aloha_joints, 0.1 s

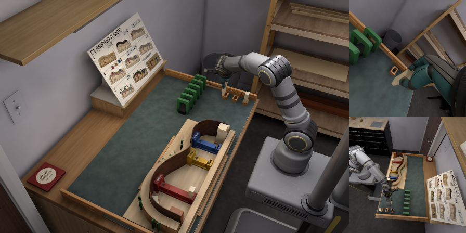R joints 1 28 -31 100 -29 41 84, 442 -292 145, 0 0 -100, -1 -100 0, 9, tips 12 25 104, 12 55 105, 5 38 53. Torso joints 591. Base. Camera 125 910 1105, 31 -65 -69, -90 -44 1
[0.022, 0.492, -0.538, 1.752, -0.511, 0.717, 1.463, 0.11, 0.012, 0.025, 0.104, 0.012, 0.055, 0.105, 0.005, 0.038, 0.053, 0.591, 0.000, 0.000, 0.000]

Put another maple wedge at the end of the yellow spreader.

[-0.102, 0.463, -0.488, 1.724, -0.539, 0.861, 1.586, 0.00, 0.015, 0.045, 0.096, 0.016, 0.034, 0.097, 0.005, 0.037, 0.053, 0.591, 0.000, 0.000, 0.000]
